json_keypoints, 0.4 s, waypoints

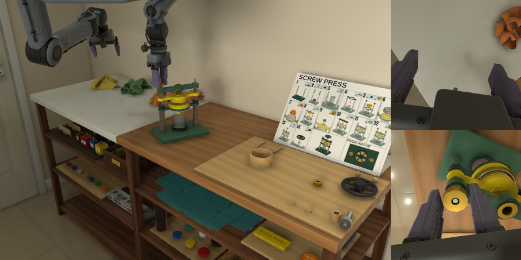R 437 9 241, 0 1 -100, 94 -33 0, 36. L 607 324 320, 54 16 -83, 31 -95 2, 94. Base. Camera -896 -480 648, 89 23 -40, 24 -97 -2
{"right": {"points": [436.6, 8.7, 360.5, 410.0, 18.6, 240.6, 463.1, 0.1, 240.5]}, "left": {"points": [542.6, 305.4, 418.9, 625.1, 269.9, 320.9, 589.5, 378.2, 318.1]}, "base": [0.0, 0.0, 0.000]}

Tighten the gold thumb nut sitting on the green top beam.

{"right": {"points": [435.8, 8.4, 361.0, 412.2, -5.3, 240.8, 460.2, 24.0, 241.3]}, "left": {"points": [543.8, 305.6, 419.8, 626.0, 269.9, 321.6, 589.6, 377.9, 318.2]}, "base": [0.1, 0.3, 0.000]}
